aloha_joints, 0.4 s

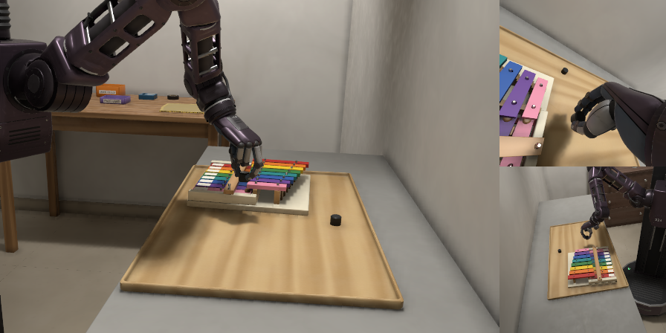R joints -9 132 -18 136 74 -70 143, 308 -416 102, 0 -1 -100, 1 -100 1, 15, tips 13 24 105, 21 51 106, 6 53 105, -8 33 50, -18 33 45. Torso joints 542. Base. Camera -532 -981 401, 80 53 -27, 56 -83 4
[-0.155, 2.299, -0.314, 2.368, 1.289, -1.218, 2.499, 0.18, 0.013, 0.024, 0.105, 0.021, 0.051, 0.106, 0.006, 0.053, 0.105, -0.008, 0.033, 0.050, -0.018, 0.033, 0.045, 0.542, 0.000, 0.000, 0.000]

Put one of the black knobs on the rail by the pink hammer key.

[-0.371, 2.371, -0.035, 2.388, 1.393, -1.258, 2.645, 0.00, 0.014, 0.036, 0.101, 0.019, 0.044, 0.104, 0.005, 0.048, 0.104, -0.009, 0.034, 0.048, -0.018, 0.034, 0.044, 0.542, 0.000, 0.000, 0.000]
